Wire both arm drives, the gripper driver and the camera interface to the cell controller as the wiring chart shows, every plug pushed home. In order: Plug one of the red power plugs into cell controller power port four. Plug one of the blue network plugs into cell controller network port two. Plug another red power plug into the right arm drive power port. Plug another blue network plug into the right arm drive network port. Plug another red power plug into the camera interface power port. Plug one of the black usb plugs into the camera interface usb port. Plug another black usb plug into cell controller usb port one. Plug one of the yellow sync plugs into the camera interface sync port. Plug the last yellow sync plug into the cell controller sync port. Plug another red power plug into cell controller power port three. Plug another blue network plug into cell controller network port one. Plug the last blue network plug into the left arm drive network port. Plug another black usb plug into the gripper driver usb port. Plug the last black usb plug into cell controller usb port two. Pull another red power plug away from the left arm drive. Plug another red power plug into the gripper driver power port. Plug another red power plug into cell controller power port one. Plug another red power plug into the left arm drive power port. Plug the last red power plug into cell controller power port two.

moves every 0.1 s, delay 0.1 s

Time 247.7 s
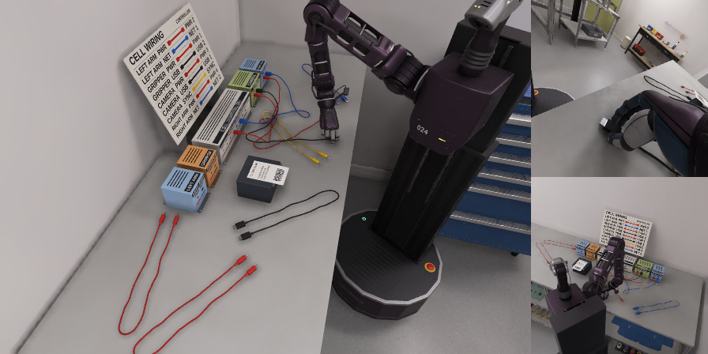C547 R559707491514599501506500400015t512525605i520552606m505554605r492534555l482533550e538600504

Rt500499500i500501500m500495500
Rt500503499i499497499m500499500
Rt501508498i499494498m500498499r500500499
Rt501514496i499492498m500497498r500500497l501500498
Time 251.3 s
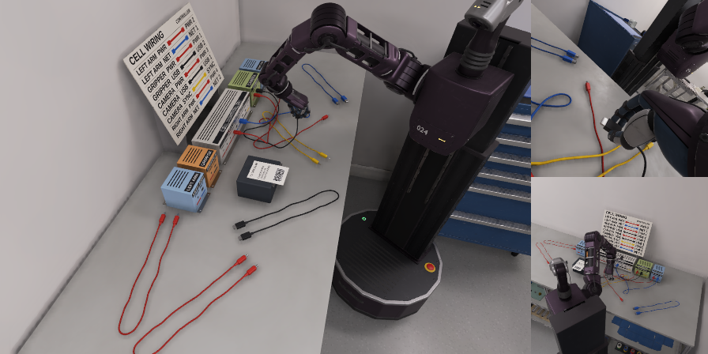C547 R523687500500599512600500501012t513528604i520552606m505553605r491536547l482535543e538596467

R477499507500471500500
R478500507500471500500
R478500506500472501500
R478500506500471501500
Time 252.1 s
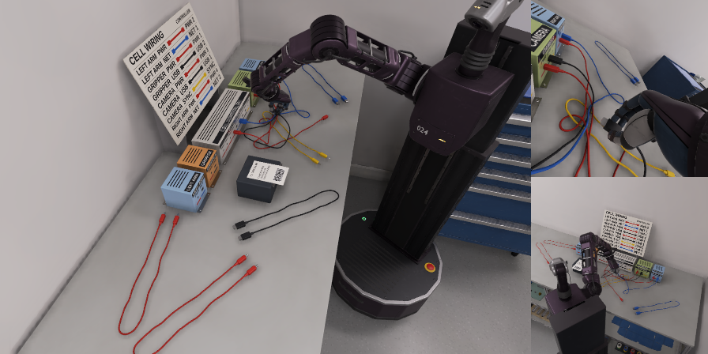C547 R504688505492599508569500572012t513528604i520552606m505553605r491536547l481535543e537600460

R478502507500472501500
R476506508500473500500
R476512508500475499500t501514496i499493498
R478518507499480499500
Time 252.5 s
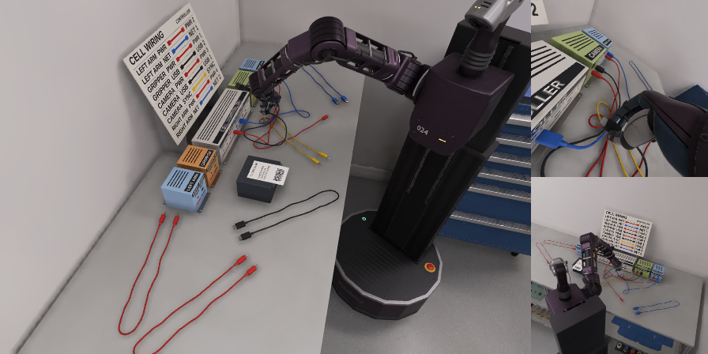C547 R494690508490599505538500593012t513528604i520552606m505553605r491536547l481535543e536602461

R484520505499487499500
R491513503
R498505501
hold
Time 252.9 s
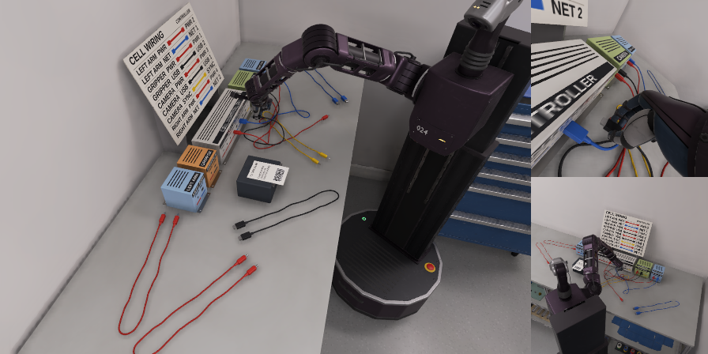C547 R489696509491600503527500596012t513528605i521552606m505553605r491536547l481535543e533607463

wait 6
R502499500
hold
hold
hold
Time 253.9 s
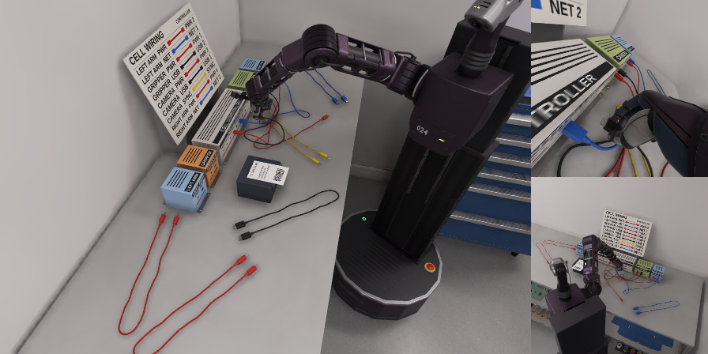C547 R490696509491600503527500596012t513528605i521552606m505553605r491536547l481535543e533606463

R497500500t502515495
R493500501501502500500
R491501502501503500500
R490501502501503501500
R491501502501503501500e495512500
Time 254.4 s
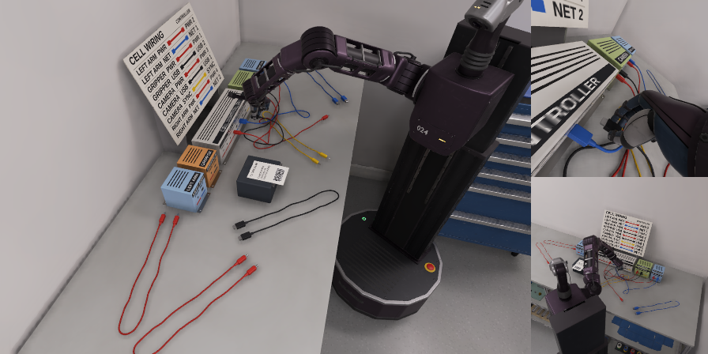C547 R487696510491600504530499596012t513528605i521552606m505553605r491536547l481535543e531609464

R492501502e495513499
R493500502e496511499
R494500502e497509500
R495499502e498508498
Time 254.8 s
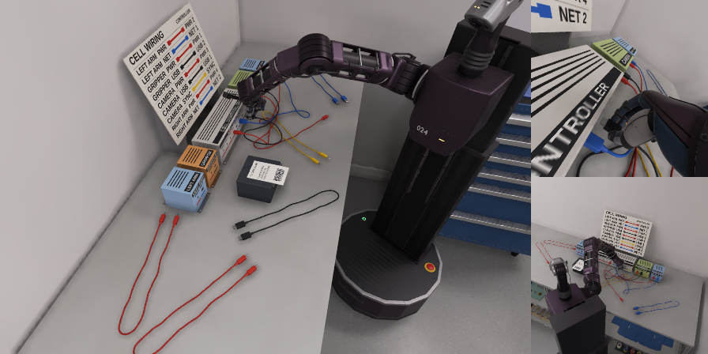C547 R483697511491599505532498595012t513528605i521552606m505553605r491536547l481535543e530614463

R496499501
R496499500
R497500500
R498500501e498507498
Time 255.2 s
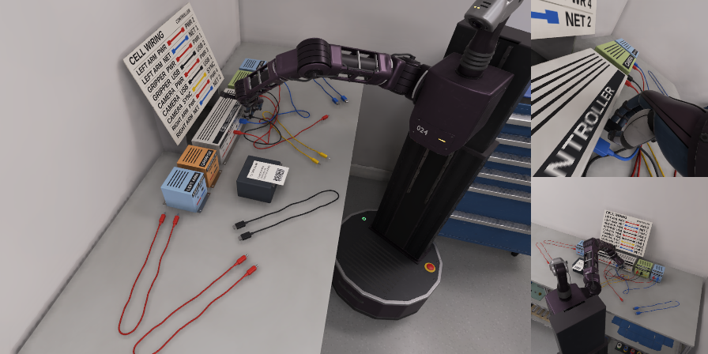C547 R481697511490599505532498595012t513528605i521552606m505553605r491536547l481535543e529616463

R498499500e499507495
Re499505497
hold
hold
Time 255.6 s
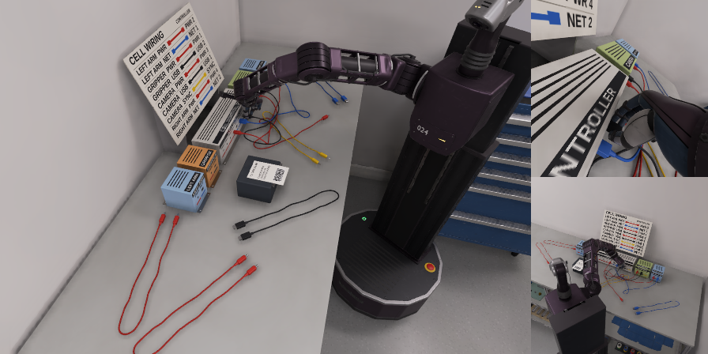C547 R480697511491599505532498595012t512528604i520553606m505553605r491536547l481535543e529617462

Rt503517493m500492497
R499499499t504523490i498489497m499489496
R497499500t504524489i498488496m499489495
R494500500m500488495
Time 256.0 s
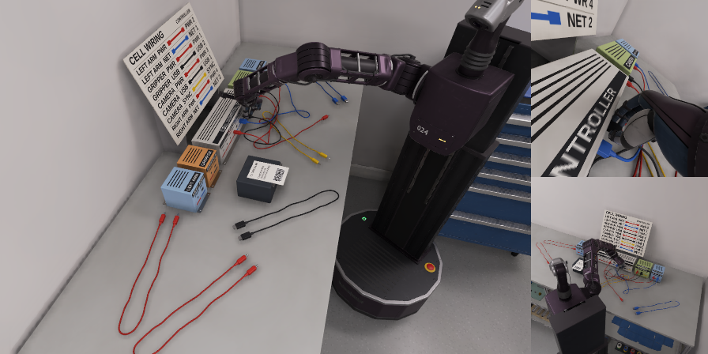C547 R480697511491599505532498595011t512529604i520553606m504553605r491536547l481535543e529617462

R493500500i498487495
R491500499500500501500
R489501499e498510499
R489501499
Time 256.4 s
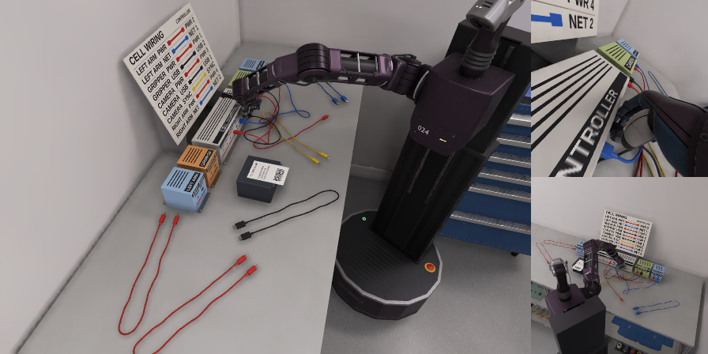C547 R479697512491599505532498595011t510530603i520553606m505554606r491536547l481535543e528620463

R491501498t508522491m499486494
hold
hold
hold
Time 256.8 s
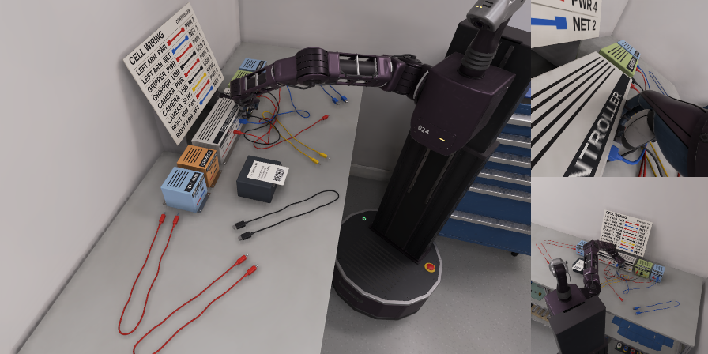C547 R478697512491599505533498594011t509530603i520554606m505554606r491536547l481535543e528621462

R495500498t509521491
R496500498
R499500498500498501500
R501499499
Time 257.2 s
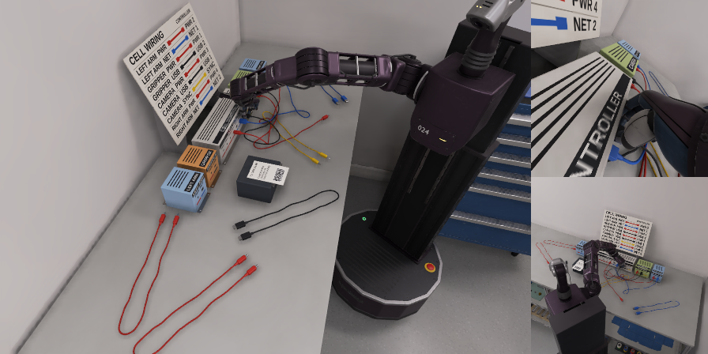C547 R478697512491599505532498595011t510530604i520554606m505554606r491536547l481535543e528621462

R504499499500497501500t509522490
R504499499
hold
hold
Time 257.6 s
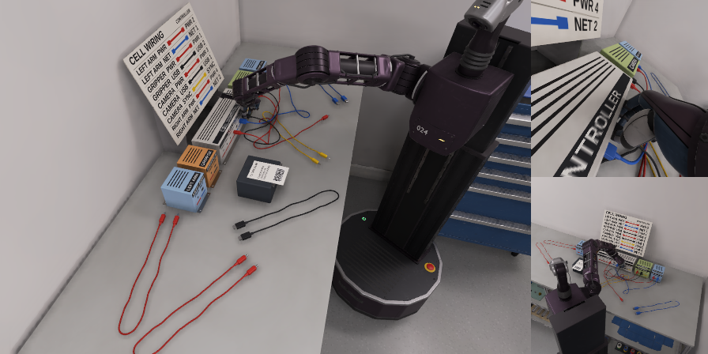C547 R478697512490599505530499596011t513530604i521554606m505553606r491536547l481535543e529619461

hold
hold
hold
R503498500
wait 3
Rt503512496i499493498m499493497
R503497500t499500500i500499500m500499500
R503496500t500498500i500502500m500502500
R502494500t500497500i500504500m500505500
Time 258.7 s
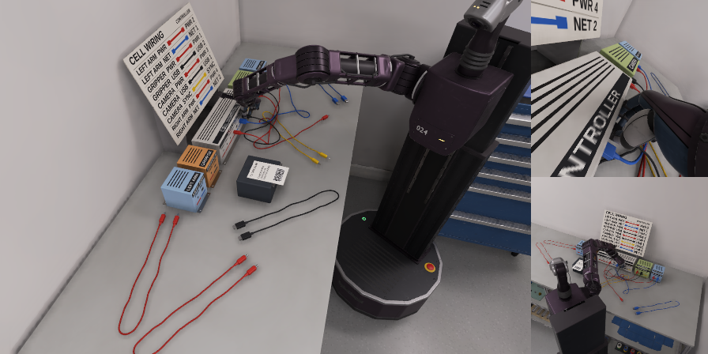C547 R479697512490599505530499596014t513527604i521554606m505554606r491536547l481535543e529618461

R503488499t500495499i499505499m500505499r500500501l500500501
R505483499t500495500i499503500r501498503l501498504
R509481498i499501499m500500499r500498505l500499503
R511482497i499499500m500499500r500499503l501498505
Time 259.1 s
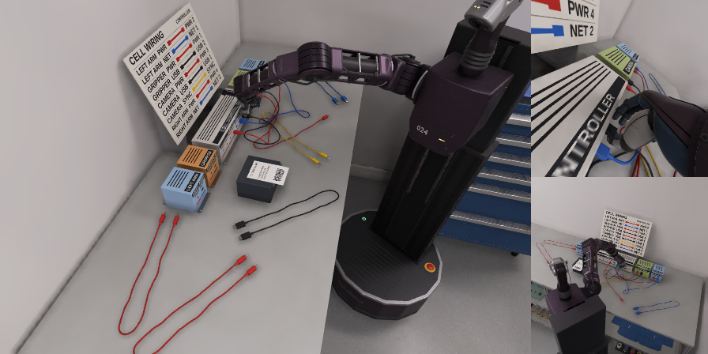C547 R480692512490599505530499595023t513523604i520558606m505559605r492535549l482534545e531613460

R509488497r500500502l500500503
Rr500500502l500500501
Rl500500501
Rr500500502
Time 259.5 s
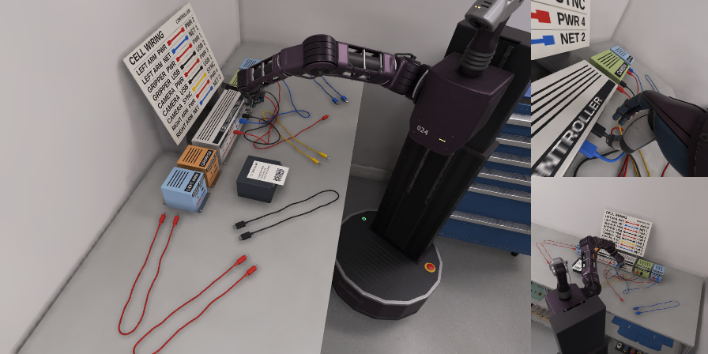C547 R482688511490599505530499595023t513521604i520557606m505557605r492534552l482534548e533610458

Rr500500502
Rl500500501
R502499500500501500500r500500502
R507497499501507500500
R515496498501514501500
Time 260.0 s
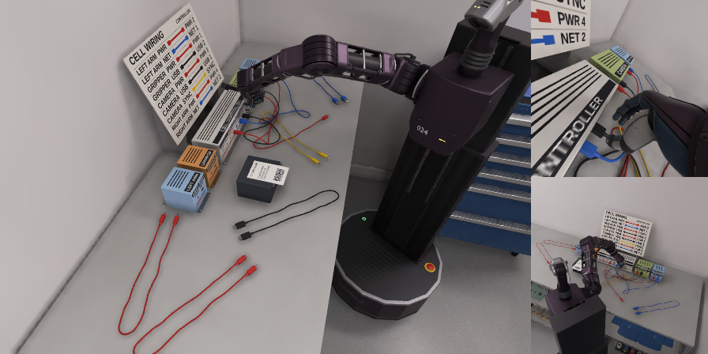C547 R483688511490599505531499595023t513521604i520557606m505557605r492534555l481533549e532611458

R526493495500521502500
R534490494500526501500
R539488494500529500500
R540489494500530500500
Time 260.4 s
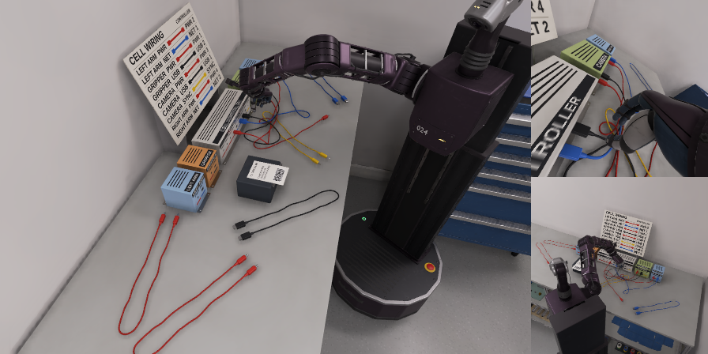C547 R493685510490599508557499582023t513521604i520557606m505557605r492534556l481534549e535608455

R541489494500530500500
R540489494500530499500
R540489495500531499500
R541489495500531499500
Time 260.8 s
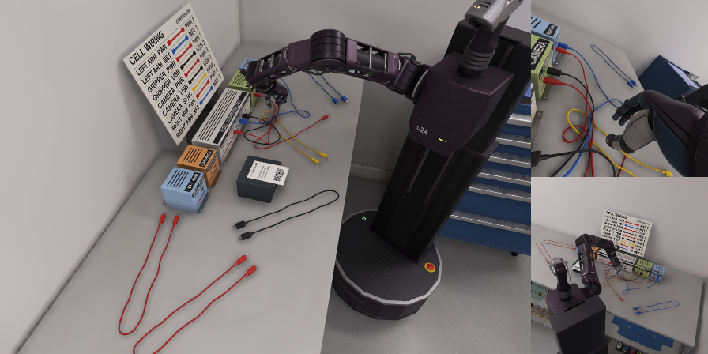C547 R508681508494599512585499552023t513521604i520557606m505557605r492534556l481534549e538603454

R541489495500531500500e506486505
R540489494500530500500e507485506
R540489494500530500500e507483509
R541489494500530499500e509479515
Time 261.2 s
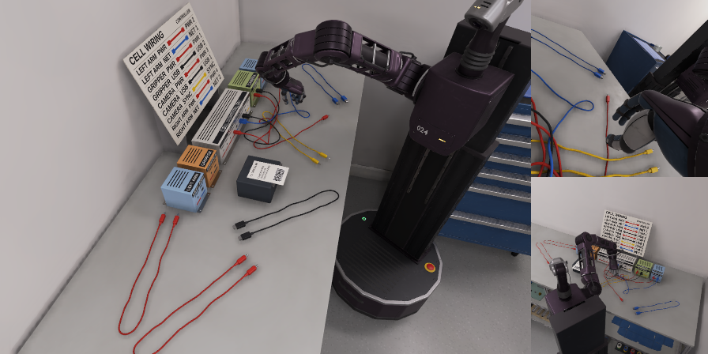C547 R524677506499599513599499512023t513521604i520557606m505557605r492534556l481534549e541597455

R540489494500531499500e509479516
R538490496500531499500e510479519
R533493497500530500500e510479526
R529496498500530500500e510478535
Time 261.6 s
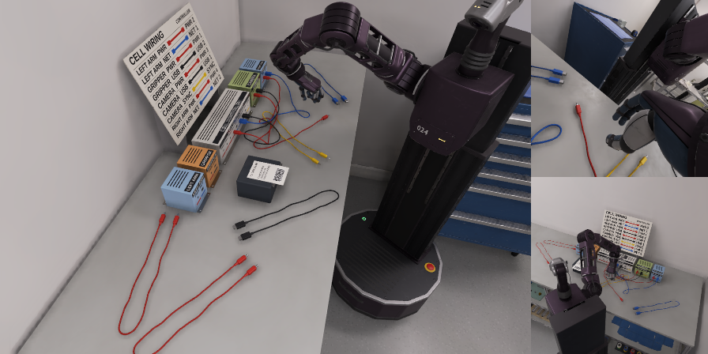C547 R540673505505599512596499471023t513521604i520557606m505557605r492534556l481534549e545588463

R522501500500530500500e508482540
R515504503500530499500e504491538
R510508504500530499500e498500532
R506509505500530500500e499501532
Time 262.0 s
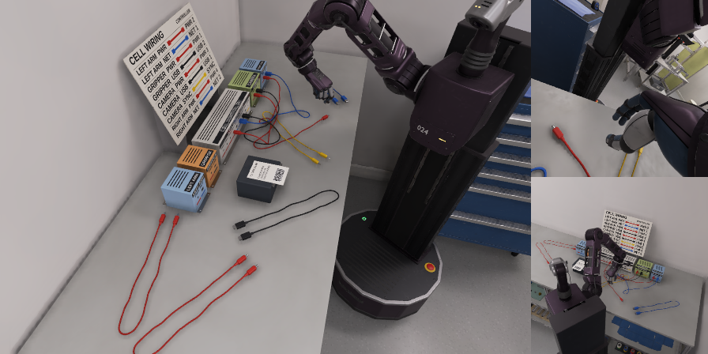C547 R547674505509599509576499435023t513521604i520557606m505557605r492534556l481534549e546584477

R505510505500530500500e501499535
R505510505500530500500e502501532
R505510505500530500500
R505510505500530501500
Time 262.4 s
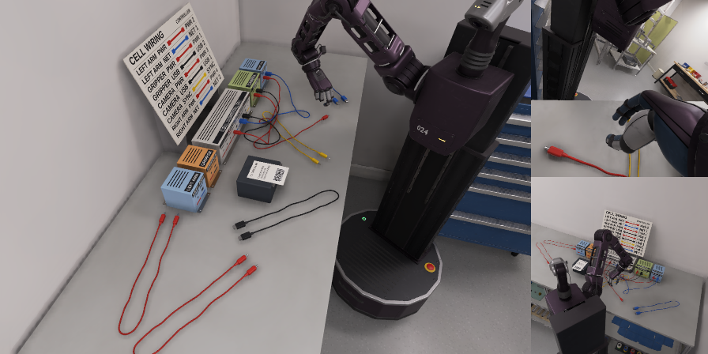C547 R549678507513599505543499410023t513521604i520557606m505557605r492534556l481534549e547584489

R505510505501530501500
R505510505501530500500
R505510505500530500500
R505510506500530500500
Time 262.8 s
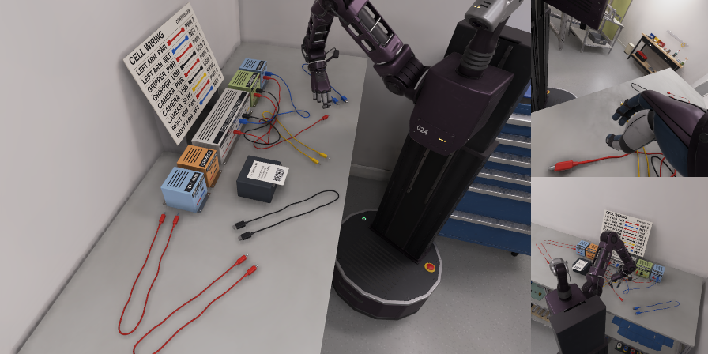C547 R551683510513599500503499400023t513521604i520557606m505557605r492534556l481534549e547586497

R505510506500530500500
R505511505500530500500
R505512504500529500500
R504513504500527499500
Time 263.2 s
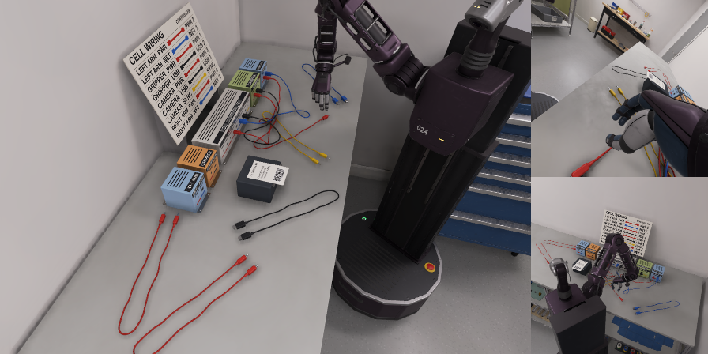C547 R553687512512599494462499408023t513521604i520557606m505557605r492534556l481534549e547588505

R502515502500522497500
R501516501499517496500
R501510499
R501504499500503499500
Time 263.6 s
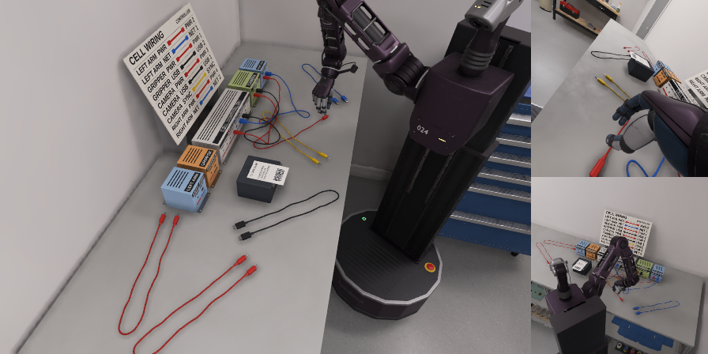C547 R553693513514598489437500422023t513521604i520557606m505557605r492534556l481534549e547592510

hold
hold
hold
hold
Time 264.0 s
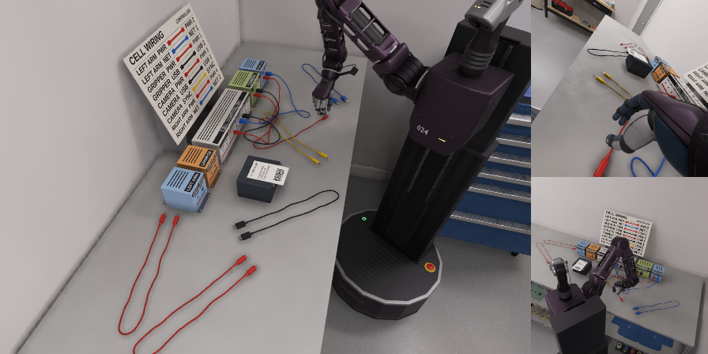C547 R554693513514598489436501423023t513521604i520557606m505557605r492534556l481534549e546592510

hold
R498500499
hold
hold
hold
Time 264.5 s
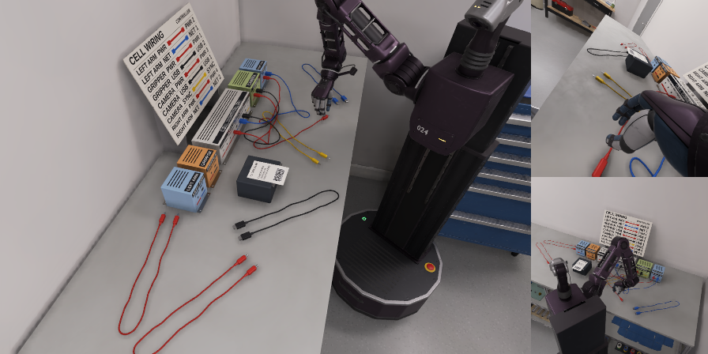C547 R553693513514598489437501423023t513521604i520557606m505557605r492534556l481534549e546592510

hold
B506504500
B517512500
B531521500
B541527501
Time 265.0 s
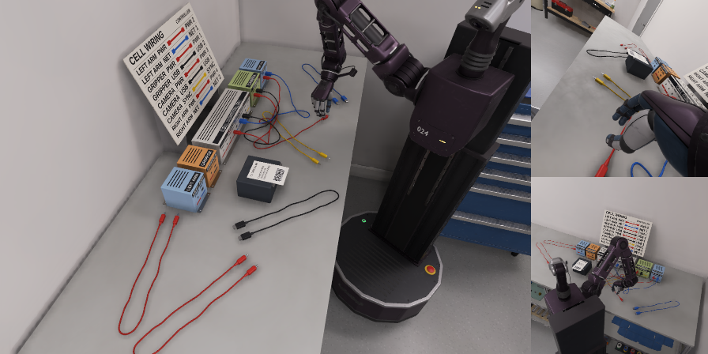C547 R552694506514598489436500423023t513521604i520557606m505557605r492534556l481534549e545592503

B548532501
B550533501
B547531500
B540526500
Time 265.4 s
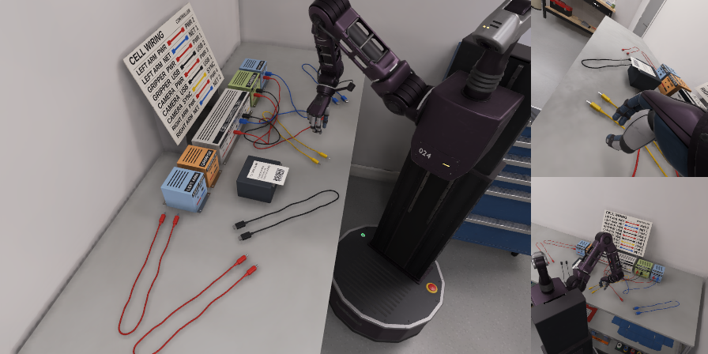C547 R545693482514598490437501423023t513521604i520557606m505557605r492534556l481534549e539592479

B529519500
B516510500
hold
hold
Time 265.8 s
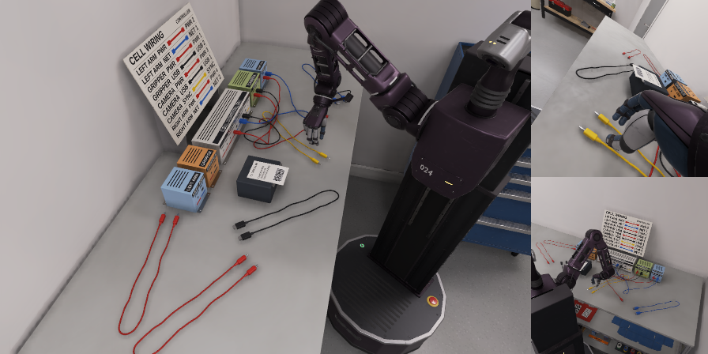C547 R543694472514598490437501423023t513521604i520557606m505557605r492534556l481534549e536593470

hold
hold
hold
hold
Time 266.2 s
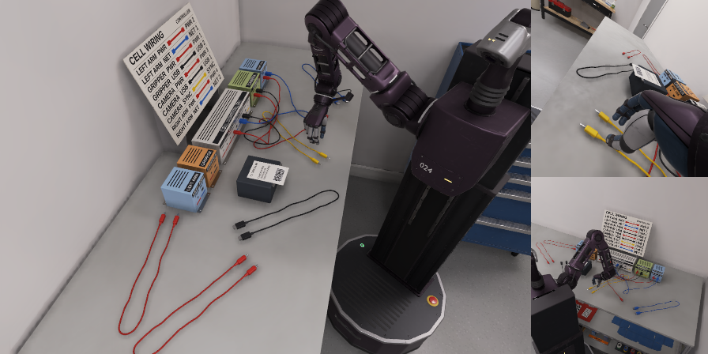C547 R543693473514598490437501423023t513521604i520557606m505557605r492534556l481534549e536592470

hold
R501501499
R505505496e494508501
R508511493500501500500e490515502
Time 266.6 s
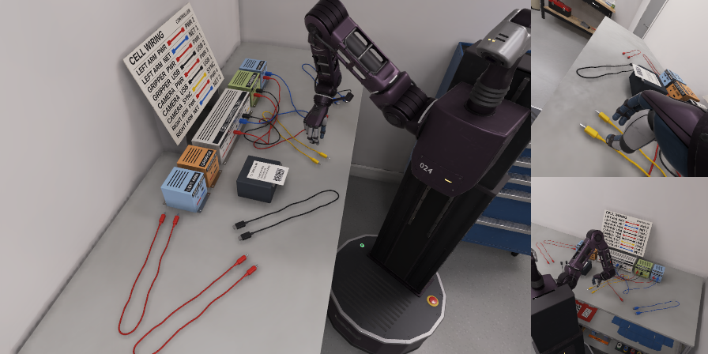C547 R544694473514598489437501423023t513521604i520557606m505557605r492534556l481534549e536593470

R511516492e491518507
R511519491500501501500
R509519493500501501500
R506518495
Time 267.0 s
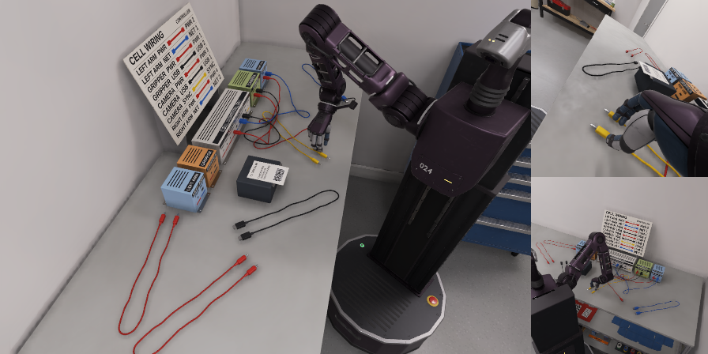C547 R547701470513599489435500424023t513521604i520557606m505557605r492534556l481534549e533600475

R503515497
R501512499
hold
R500502499
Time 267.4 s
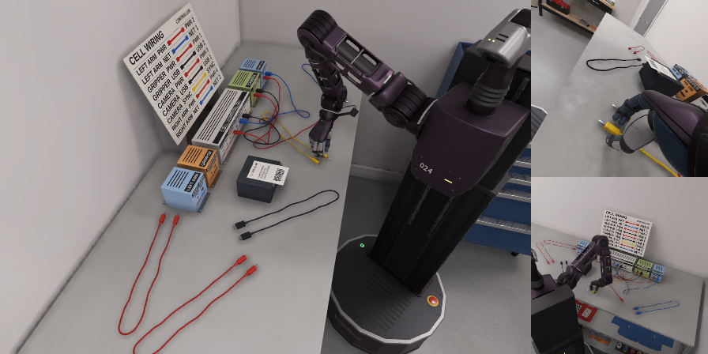C547 R548706470513599489435500424023t513521604i520557606m505557605r492534556l481534549e533604478

hold
hold
hold
R500501499t500505500i500494500m500495500l501499501
R500502499
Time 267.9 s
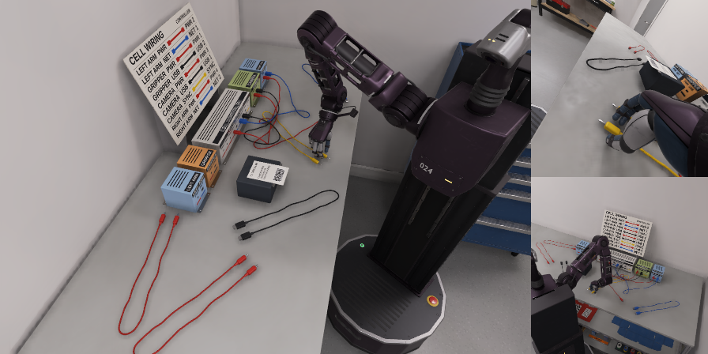C547 R548707469513599489435500424022t513522604i520556606m505557605r492534556l482533550e533604478

R501502499i500494500
Rt500504500i500493500m500495500
Rt500504500i500494500m500495500
R500500499i500493499m500495500
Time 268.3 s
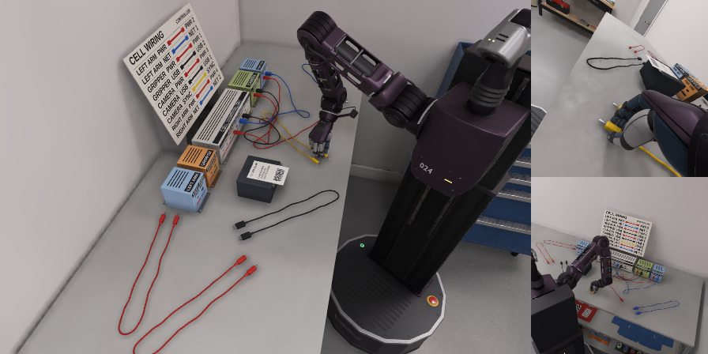C547 R548707469513599489435500424009t513527605i520549606m505550605r492534556l482533550e533605479

Rt500499500i500498499m500495500
Rt500504499i500496499m500499499
Rt501510497i499495498m500498498r500500498l500500498
Rt501515495i498493497m500496497
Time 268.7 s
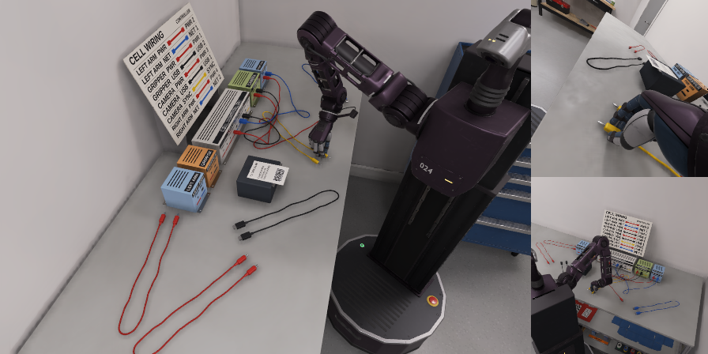C547 R548707469513599489435500424008t513527605i521547606m505548605r492534556l482533550e533605479

Rt501515495i498493497r500500497l501500498
Ri498492497l501500498
Rm500494498r500500498
Ri500503501r500500498
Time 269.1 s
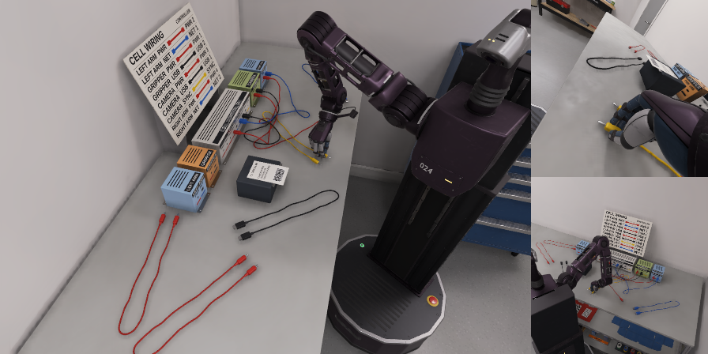C547 R548707469513599489435500424006t512528604i520547606m505549605r492534553l483533547e533605479

Ri500503500
Rm499494497
Rt501511496i500503500
Rt500510497i500501500
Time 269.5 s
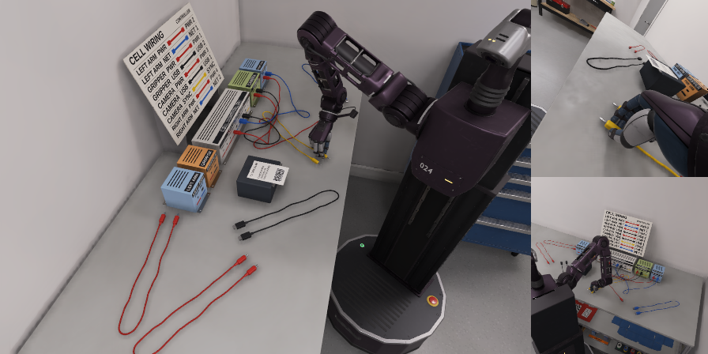C547 R548707469513599489435500424007t514531604i520552606m505549605r492534552l483533547e533605479

Rt499509497i500497499
hold
hold
hold
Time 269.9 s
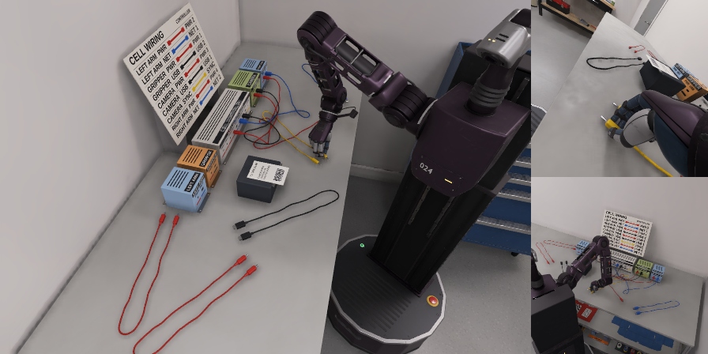C547 R548707469513599489435500424006t515532604i521552606m505549605r492534552l483533547e533605479

hold
R500487499500499500500t498501500i499495499m500498499r500500504l500500503
R500474501500497500500t499506498i498492498m500496498r500500502l500500501
R498467507500489500500t499512496i498491497m500493497r500501499l500501499
R496469513500481500500t500513495i499494498r500500497l500500498
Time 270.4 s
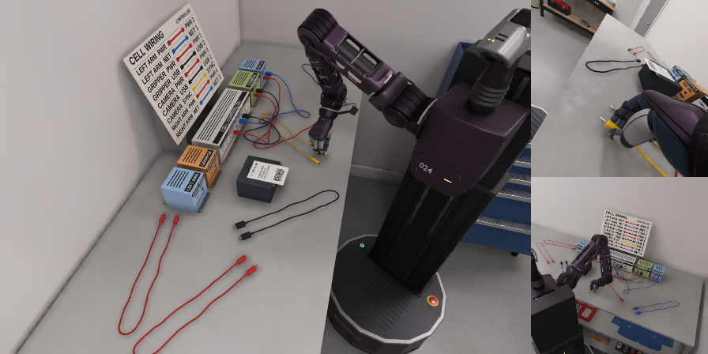C547 R548701470513599489438500422007t514530604i520550606m505549605r492534554l482533549e533598473

R493478520500474500500t501514495l500500498
R491488524500472500500r500500498l500500498
R491494525500471499500r500500498
R492495524500471499500
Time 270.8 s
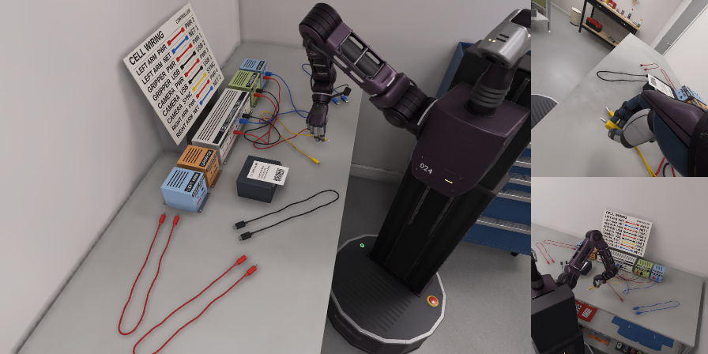C547 R545693478516599495468500405006t514530604i520550606m505549605r492534551l482533546e532597468

R492495524500471500500r500500498l500501498e502503507
R492496524500471501500e504501510
R492496525500471501500e501504508
R492495524500471500500e496508502
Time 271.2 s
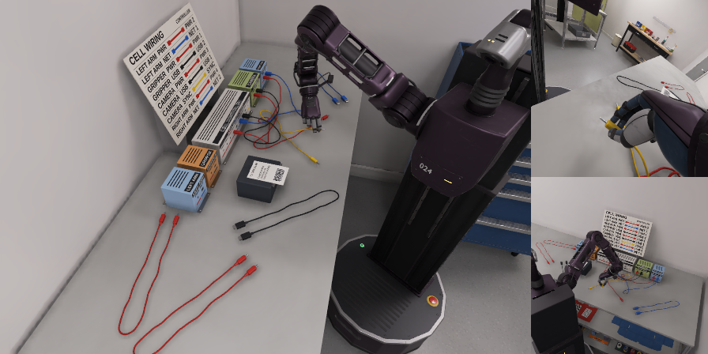C547 R541691488517599501508499400006t514531604i520550606m505549605r492534549l482534544e532598470

R491495524501471500500r500501499l500501499e495509501
R491495524501471500500
R492495524501471500500
R493495524500471500500
